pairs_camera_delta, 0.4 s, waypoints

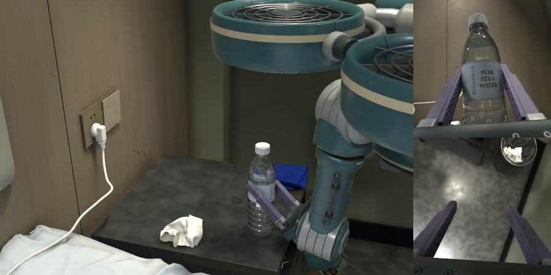R 569 -22 1309, -36 77 52, 6 -54 84, 80. L 116 98 1135, -66 -74 13, 55 -36 75, 56. Camera 1199, -2 -91 -42

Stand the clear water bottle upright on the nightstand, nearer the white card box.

R: position x=+0 y=+0 z=+0 | L: position x=-1 y=+8 z=+5 rotation rx=+0.1 ry=+0.0 rz=+0.0 grip=-10
